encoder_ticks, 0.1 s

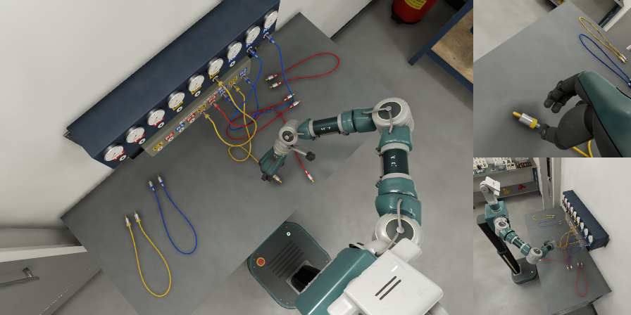R joints 69 56 -110 94 -56 44 97, 400 -162 56, -11 3 -99, -9 99 4, 24, tips 15 27 124, 24 67 125, 7 66 125, -9 41 66, -22 39 59. Torso joints 867. Base. Camera 330 98 1322, 16 -15 -97, -69 -72 0
2831,2684,801,3113,1414,2544,3150,24,15,27,124,24,67,125,7,66,125,-9,41,66,-22,39,59,867,0,0,2048

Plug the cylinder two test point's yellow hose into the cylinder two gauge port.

2821,2685,799,3114,1412,2535,3144,24,15,27,124,24,67,125,7,67,125,-9,41,66,-21,39,59,867,0,0,2048
